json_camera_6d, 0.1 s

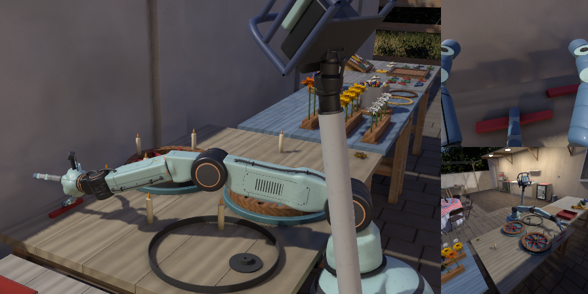R -537 115 1595, -74 2 67, 65 26 71, 142, tips 0 -80 146, 70 40 147, -67 38 148. Base. Camera 753, 1 -94 -34
{"arm": {"position": [-0.537, 0.115, 1.595], "rotation": [0.166, -0.964, 0.207, 0.653, 0.265, 0.709], "gripper": 0.142, "thumb": [0.000, -0.080, 0.146], "index": [0.070, 0.040, 0.147], "middle": [-0.067, 0.038, 0.148]}, "base": [0.000, 0.000, 0.000]}

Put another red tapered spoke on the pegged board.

{"arm": {"position": [-0.507, 0.119, 1.585], "rotation": [0.165, -0.964, 0.208, 0.654, 0.265, 0.709], "gripper": 0.142, "thumb": [0.000, -0.080, 0.146], "index": [0.071, 0.041, 0.146], "middle": [-0.072, 0.041, 0.146]}, "base": [0.000, 0.000, 0.000]}
